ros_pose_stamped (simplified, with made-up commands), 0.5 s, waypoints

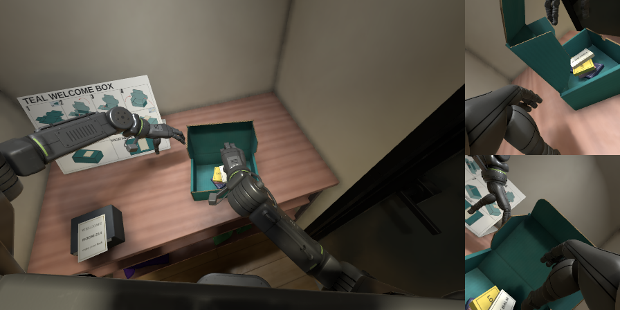R 463 41 991, 45 13 -88, 84 26 47, 63, tips 13 4 107, 17 80 107, 3 80 106, -10 80 102, -22 77 91. L 557 254 936, 3 -7 -100, -49 87 -8, 81, tips 13 10 103, 18 -89 104, 3 -90 105, -11 -90 102, -24 -88 86. Base. Head 3 54. Camera 126 6 1507, 58 3 -81, 5 -100 0
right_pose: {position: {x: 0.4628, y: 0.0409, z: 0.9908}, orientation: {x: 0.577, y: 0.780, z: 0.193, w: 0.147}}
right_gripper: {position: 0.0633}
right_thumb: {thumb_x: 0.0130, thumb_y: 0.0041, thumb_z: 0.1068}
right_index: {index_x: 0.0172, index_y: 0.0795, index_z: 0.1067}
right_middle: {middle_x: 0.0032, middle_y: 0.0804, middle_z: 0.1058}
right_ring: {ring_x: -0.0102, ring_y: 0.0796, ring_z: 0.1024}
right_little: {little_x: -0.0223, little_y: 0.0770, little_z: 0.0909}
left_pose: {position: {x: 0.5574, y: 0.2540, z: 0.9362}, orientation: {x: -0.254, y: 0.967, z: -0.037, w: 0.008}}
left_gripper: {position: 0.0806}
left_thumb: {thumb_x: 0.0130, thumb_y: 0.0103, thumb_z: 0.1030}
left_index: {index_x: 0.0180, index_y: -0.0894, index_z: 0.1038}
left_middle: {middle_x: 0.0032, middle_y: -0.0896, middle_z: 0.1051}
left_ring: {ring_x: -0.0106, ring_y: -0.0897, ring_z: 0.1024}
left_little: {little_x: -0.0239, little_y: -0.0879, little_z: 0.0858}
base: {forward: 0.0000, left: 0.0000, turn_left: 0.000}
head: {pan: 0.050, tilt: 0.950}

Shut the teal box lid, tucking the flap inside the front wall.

right_pose: {position: {x: 0.4597, y: 0.0499, z: 1.0637}, orientation: {x: 0.583, y: 0.741, z: 0.259, w: 0.208}}
right_gripper: {position: 0.0602}
right_thumb: {thumb_x: 0.0128, thumb_y: 0.0028, thumb_z: 0.1048}
right_index: {index_x: 0.0173, index_y: 0.0756, index_z: 0.1050}
right_middle: {middle_x: 0.0032, middle_y: 0.0758, middle_z: 0.1055}
right_ring: {ring_x: -0.0102, ring_y: 0.0765, ring_z: 0.1026}
right_little: {little_x: -0.0236, little_y: 0.0771, little_z: 0.0907}
left_pose: {position: {x: 0.5584, y: 0.2539, z: 0.9353}, orientation: {x: -0.254, y: 0.967, z: -0.037, w: 0.008}}
left_thumb: {thumb_x: 0.0129, thumb_y: 0.0106, thumb_z: 0.1027}
left_index: {index_x: 0.0180, index_y: -0.0895, index_z: 0.1037}
left_middle: {middle_x: 0.0033, middle_y: -0.0898, middle_z: 0.1051}
left_little: {little_x: -0.0234, little_y: -0.0875, little_z: 0.0857}
base: {forward: -0.0001, left: 0.0000, turn_left: 0.000}
